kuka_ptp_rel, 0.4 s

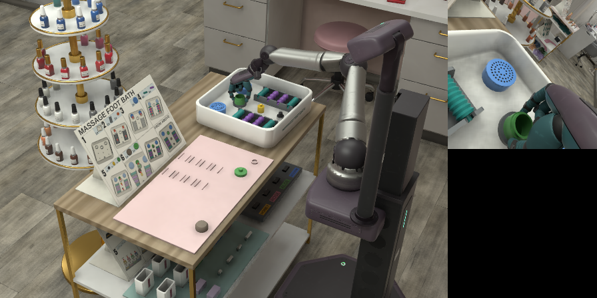R joints 67 62 68 72 -40 46 -29, 630 -261 59, 0 -2 -100, 95 30 0, 25, tips 15 19 124, 15 72 126, 7 45 63, -10 43 56, -22 42 51. Torso joints 548. Base. Camera -449 1700 1474, 41 -69 -60, -86 -51 0

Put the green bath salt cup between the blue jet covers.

PTP_REL {A1 0.06, A2 -1.17, A3 0.67, A4 -0.53, A5 0.72, A6 1.37, A7 0.12}
GRIP(32.6)
SET_thumb({thumb_x -1.3, thumb_y -17.4, thumb_z 1.4})
SET_index({index_x -1.4, index_y 17.9, index_z 2.4})
